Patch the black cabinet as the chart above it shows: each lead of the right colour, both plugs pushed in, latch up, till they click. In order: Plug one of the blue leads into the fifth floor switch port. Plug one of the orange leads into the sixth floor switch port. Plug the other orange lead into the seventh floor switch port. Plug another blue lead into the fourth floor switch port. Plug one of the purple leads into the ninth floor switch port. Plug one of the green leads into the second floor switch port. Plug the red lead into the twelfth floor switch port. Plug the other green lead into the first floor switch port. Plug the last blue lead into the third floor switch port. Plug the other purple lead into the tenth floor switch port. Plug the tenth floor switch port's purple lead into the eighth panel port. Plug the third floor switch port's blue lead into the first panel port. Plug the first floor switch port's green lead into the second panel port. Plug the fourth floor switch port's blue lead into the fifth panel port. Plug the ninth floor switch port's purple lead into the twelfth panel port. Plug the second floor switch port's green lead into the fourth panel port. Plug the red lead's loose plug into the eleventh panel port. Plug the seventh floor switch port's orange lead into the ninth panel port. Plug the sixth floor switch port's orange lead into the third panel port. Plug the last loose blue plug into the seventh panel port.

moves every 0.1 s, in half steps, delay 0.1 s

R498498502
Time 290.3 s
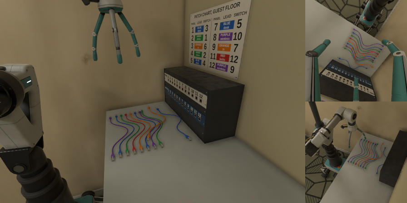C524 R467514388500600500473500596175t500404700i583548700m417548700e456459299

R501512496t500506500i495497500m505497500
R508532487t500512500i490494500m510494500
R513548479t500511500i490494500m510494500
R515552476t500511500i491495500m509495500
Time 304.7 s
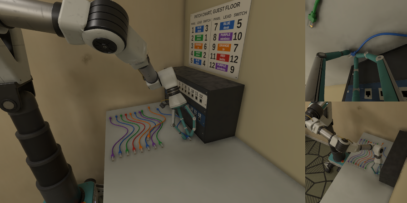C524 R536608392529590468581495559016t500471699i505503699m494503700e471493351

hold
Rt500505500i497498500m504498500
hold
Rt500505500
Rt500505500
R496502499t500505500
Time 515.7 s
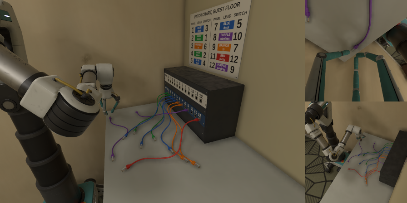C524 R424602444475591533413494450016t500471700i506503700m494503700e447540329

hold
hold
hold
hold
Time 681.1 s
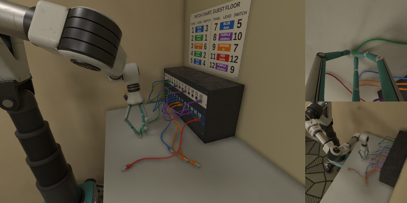C524 R480606401511598482595495531016t500471699i506503700m494503700e469500329

R498516502
R498510502
hold
hold
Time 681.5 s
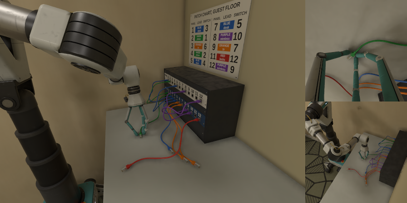C524 R480608401511598482595495531015t500471699i506503700m494503700e468502330

Rt500502500i497498500m503499500
Rt500504500i496498500m504498500
hold
Rt500504500
Rt500504500
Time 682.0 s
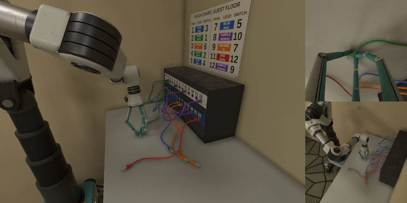C524 R480608401511598482595495531011t500475699i504502700m494502701e468502330

Rt500504500
R496502499500500500500t500501500i495497498m506498498
Rt500506498i488493494m513494494
Rt500512496i481490491m520490491
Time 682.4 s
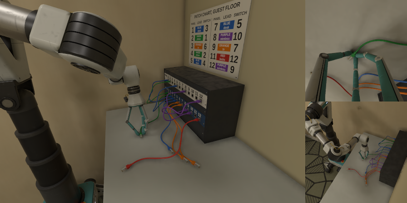C524 R480608401511598482595495531009t500477699i504502700m495501700e468502330

Rt500514496i480489490m521490490
hold
hold
R498494500
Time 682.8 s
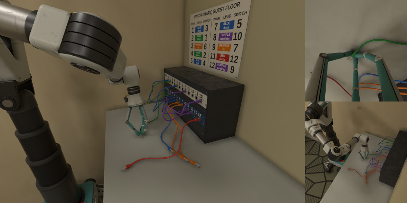C524 R480608401511598482595495531007t500479699i503501699m496500700e468502330

R498486500
R498466502500498500500t500510497i483491492m518492492
R495446507498494500500t500507498i486493494m515493494e509470495
R493440521494482497500e512464516
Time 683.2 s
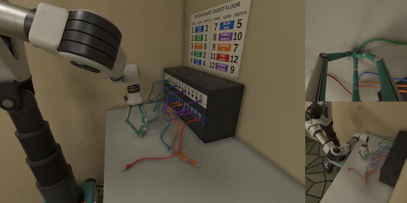C524 R480605401511598482595495531007t500479699i504501699m496500700e468501329

R489444535492470497500t500508498e513464536
R486452547489460494500e513466552
R485456551489456494500
R485456551487454492500
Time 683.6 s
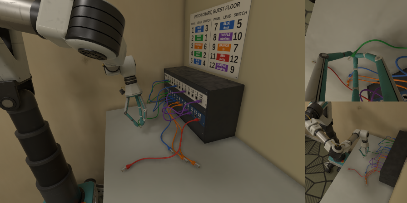C524 R479595408518596480586495551007t500479699i504501700m496500700e471494337

R486458549489454492500
R488458549489454491500
R488458549491456491500
R488458549491456489500
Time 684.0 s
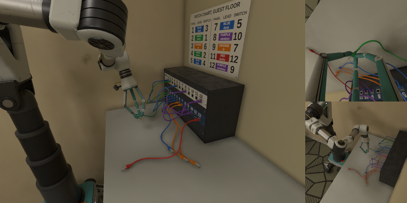C524 R477589415527594480571495570007t500479699i504501700m496500700e472490343

R490458549491456489500
R490458547491454489500e501466538
R492458547494454487500e502460534
R492458545496454487500e500464530
